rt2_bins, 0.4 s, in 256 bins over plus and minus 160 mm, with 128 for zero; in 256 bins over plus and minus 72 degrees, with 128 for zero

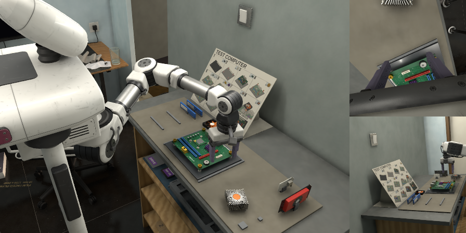R 649 -138 114, 0 1 -100, -98 22 0, 76. Base. Camera 84 -765 827, 42 72 -55, 86 -50 0

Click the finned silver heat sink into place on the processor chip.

0 107 56 120 128 128 111 78 128 128 128
